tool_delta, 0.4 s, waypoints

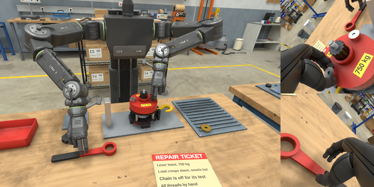R -183 462 425, 0 100 0, 24 0 -97, 36, tips 13 15 105, 20 64 105, 5 64 106, -9 34 56, -18 33 50. L 79 371 644, 0 100 0, 13 0 99, 17, tips 12 -23 104, 21 -52 106, 6 -54 105, -8 -34 51, -18 -33 47. Base. Camera 508, 2 49 87, 100 -4 0

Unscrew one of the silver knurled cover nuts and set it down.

R484454412500500489501t500500500m500500500r500500500l500500500 L501501500500499457485t503481494i497512496m499510496r500500498l500499498 B500500500
